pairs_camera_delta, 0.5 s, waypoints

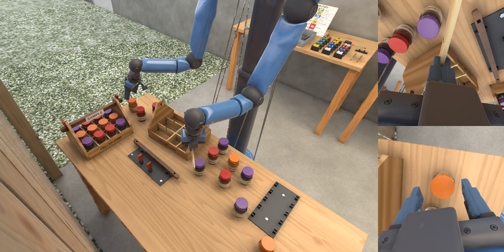R -352 -191 1366, -32 58 75, 43 -62 66, 68. L 14 93 992, -2 54 84, -100 5 -6, 4. Base. Camera 1759, 1 -72 -69

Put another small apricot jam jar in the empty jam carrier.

R: position x=+0 y=+0 z=+0 | L: position x=-89 y=-97 z=+145 rotation rx=+1.0 ry=+19.5 rz=+18.8 grip=-4 | base forward=+0 left=+0 turn_left=+0.0
